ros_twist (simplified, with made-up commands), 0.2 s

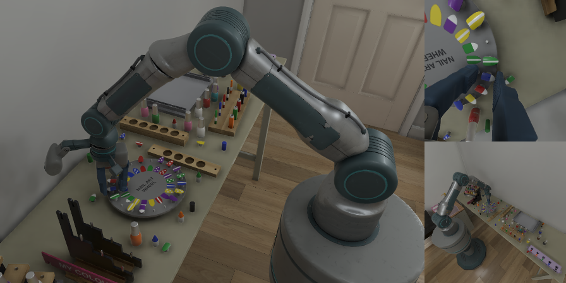R 611 269 848, 4 7 -100, 52 85 8, 34. Base. Camera -62 692 1672, 45 -62 -64, -78 -62 5

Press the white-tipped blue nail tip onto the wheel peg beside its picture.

twist: {linear: {x: -0.002, y: -0.001, z: 0.001}, angular: {x: 0.00, y: 0.00, z: 0.00}}
gripper: {position: 0.034}
cmd_vel: {linear: {x: 0.000, y: 0.000}, angular: {z: 0.00}}
